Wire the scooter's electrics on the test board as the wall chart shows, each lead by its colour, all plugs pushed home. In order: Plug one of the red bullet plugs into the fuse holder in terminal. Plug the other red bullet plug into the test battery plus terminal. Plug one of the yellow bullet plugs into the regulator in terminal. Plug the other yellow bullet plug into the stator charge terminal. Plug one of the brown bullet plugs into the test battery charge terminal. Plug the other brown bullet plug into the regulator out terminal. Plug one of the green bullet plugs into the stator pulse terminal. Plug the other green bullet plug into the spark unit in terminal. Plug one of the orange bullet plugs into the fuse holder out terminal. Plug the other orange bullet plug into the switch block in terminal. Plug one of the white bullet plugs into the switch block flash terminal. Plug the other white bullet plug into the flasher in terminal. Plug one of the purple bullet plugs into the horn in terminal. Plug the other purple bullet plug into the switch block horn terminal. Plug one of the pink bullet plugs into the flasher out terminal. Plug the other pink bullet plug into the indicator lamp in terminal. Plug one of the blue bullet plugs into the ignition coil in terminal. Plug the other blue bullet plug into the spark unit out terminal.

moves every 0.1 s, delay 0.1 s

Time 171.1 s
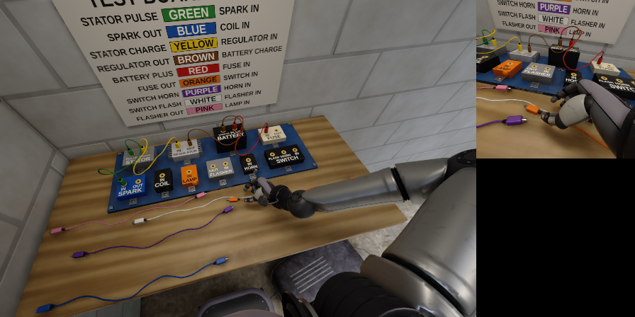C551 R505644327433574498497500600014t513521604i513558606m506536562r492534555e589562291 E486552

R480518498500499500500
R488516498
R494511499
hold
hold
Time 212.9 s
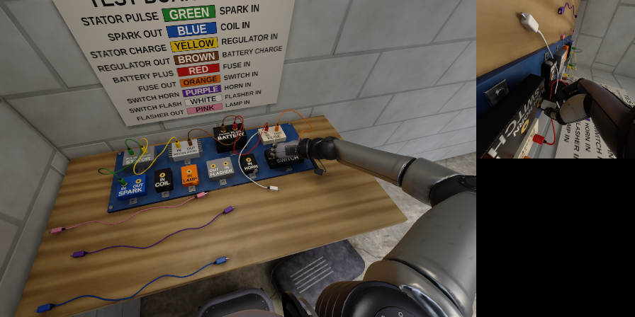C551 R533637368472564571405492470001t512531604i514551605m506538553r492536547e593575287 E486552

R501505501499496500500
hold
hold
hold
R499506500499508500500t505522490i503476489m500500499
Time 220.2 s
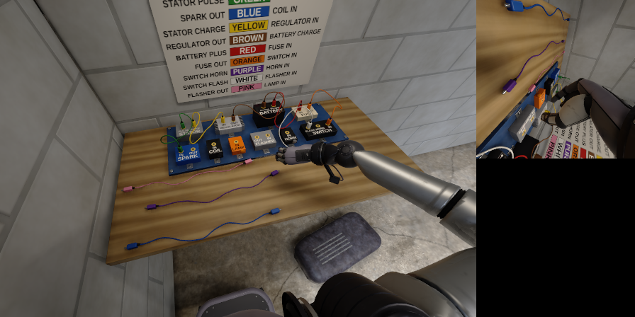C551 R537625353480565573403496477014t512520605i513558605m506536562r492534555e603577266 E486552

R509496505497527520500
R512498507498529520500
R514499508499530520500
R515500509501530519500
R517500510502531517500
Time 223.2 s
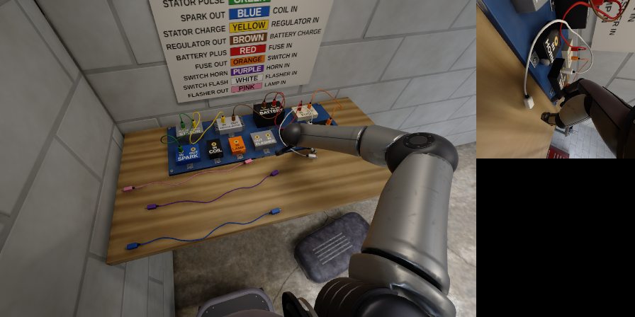C551 R571640374563577488518500598014t512520605i513558605m506536562r492534555e577566302 E486552

R499528499
R499524499
R499519499
hold
R500506499
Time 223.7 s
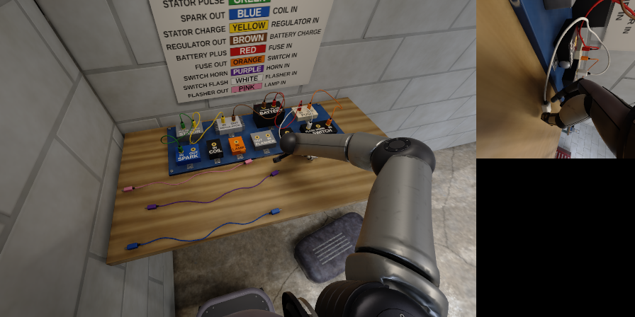C551 R570650374563577487520500598014t512520605i513558605m506536562r492534555e574572304 E486552

hold
hold
hold
Rt500506500i500496500
Ri500495500
Rt500506500i500495500
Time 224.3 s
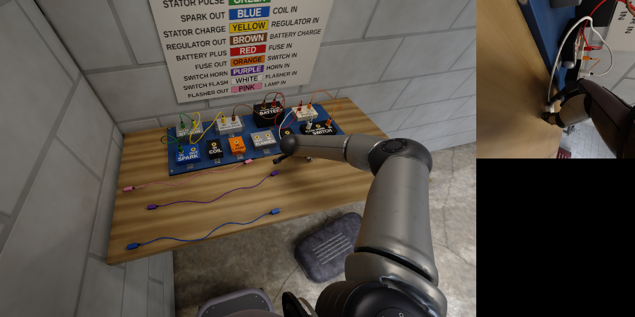C551 R571651374563577487519500598011t512523605i513557605m506536562r492534555e573573305 E486552

Rt500506500i500495500
Rt500506500i500495500
Rt501506500i501494500
Rt501504499i501496499
Rt501509497i501491497m500500499r500500499
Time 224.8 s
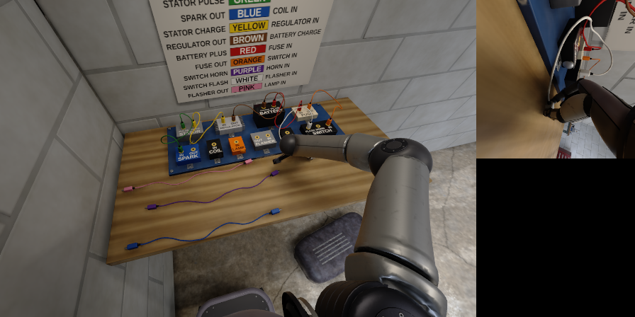C551 R571651374563577487519500598003t512529606i513552606m506536562r492534555e573573305 E486552

Rt501513495i502487495m500500497r500500497
Rt501512496i502489496
R499498499t501507497i501493497m500500497r500500498
R499493499t501506498i501494498m500500497r500500498
R499487499r500500498
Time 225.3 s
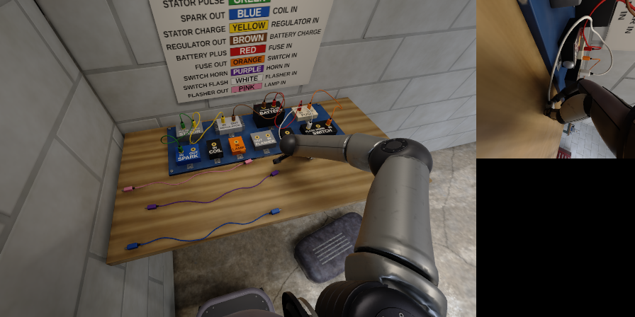C551 R571651374563577487519500598002t512529605i513551605m506536558r492534552e573573305 E486552

R499477499m500500498
R499472499m500501498r500501499
R499476499
hold
hold
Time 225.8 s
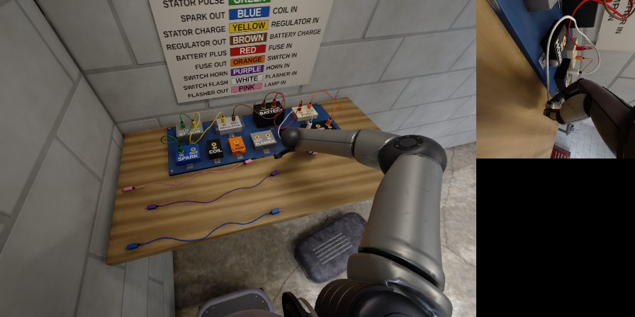C551 R570643374563577487519500598003t512529605i513551605m506537555r492535550e575569303 E486552

hold
hold
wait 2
R497493501502506508500
R495488503505512516500
R491484506507517523500
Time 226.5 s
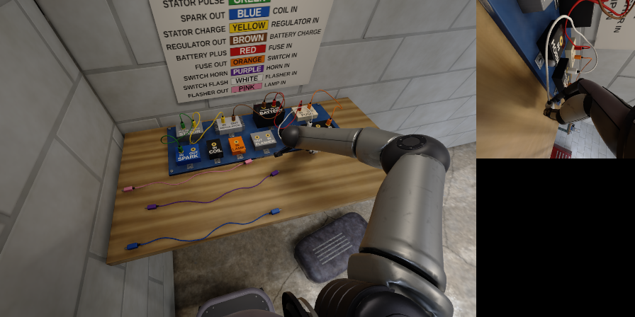C551 R570642374560579486522500598003t512529605i513551605m506537555r492535550e576568303 E486552

R488482507509519525500
R484482509510519526500
R481481510511519525500
R479482511513519525500
R478482511514520524500
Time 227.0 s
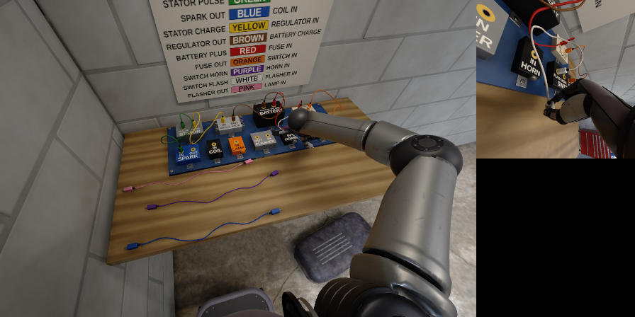C551 R564636377527595486545500589003t512529605i513551605m506537555r492535550e578567301 E486552

R477483511515520524500
R476484511516520523500
R475485511518519522500
R474486510519519521500e503506499
R474488510520520520500
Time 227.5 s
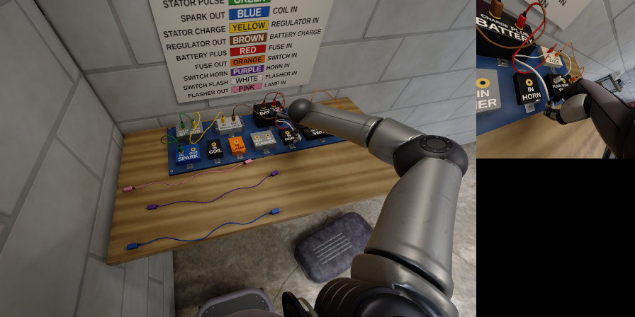C551 R554631382495600505567500574003t512529605i513551605m506537555r492535550e579566300 E486552

R473488510521520519500
R473490510522520518500
R472490510523520516500
R472493510524520515500
R472495510525520514500
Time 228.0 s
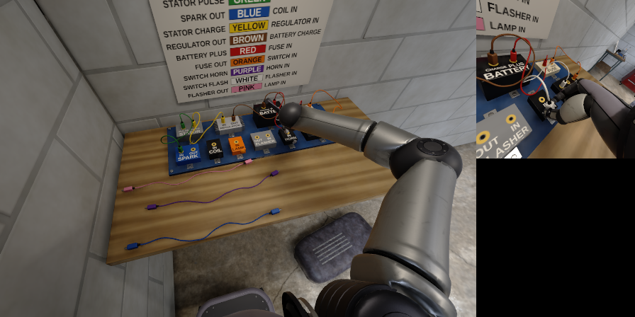C551 R543626388477590536584500554003t512529605i513551605m506537555r492535550e579568301 E486552

R473498509526519513500
R474501508526519511500
R477508507523517509500
R480513506520515507500
R486512504514510505500
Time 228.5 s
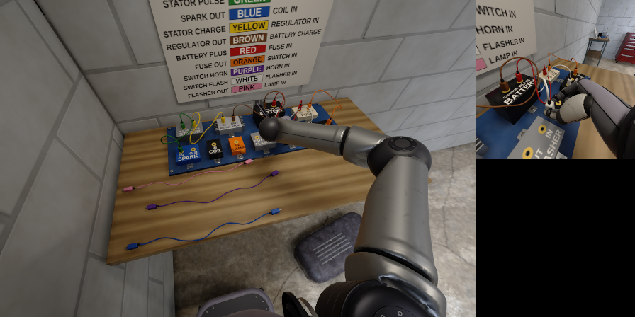C551 R534626392478569568595500531003t512529605i513551605m506537555r492535550e573572305 E486552

hold
hold
hold
hold
hold
R497507498
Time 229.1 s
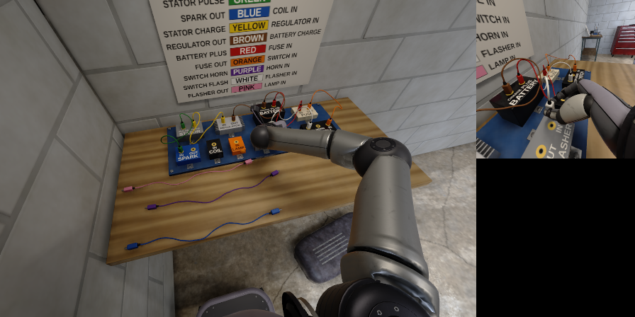C551 R531629394480562576597501525003t512529605i513551605m506537555r492535550e568575308 E486552

R494514498499500499500
R494518498
R495517498
R497514498
R499510499
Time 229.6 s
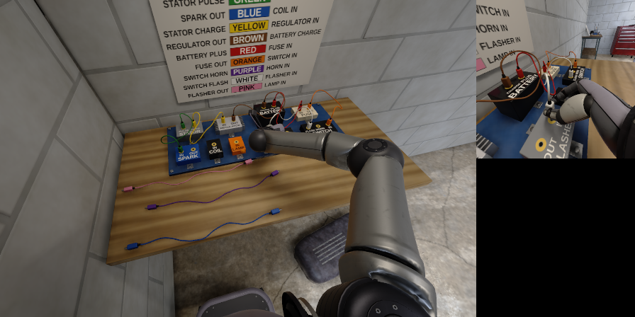C551 R530634393481563576597500525003t512529605i513551605m506537555r492535550e566577309 E486552

R499507499
R499506499
hold
hold
R499502499t500507498i501493498r500501499
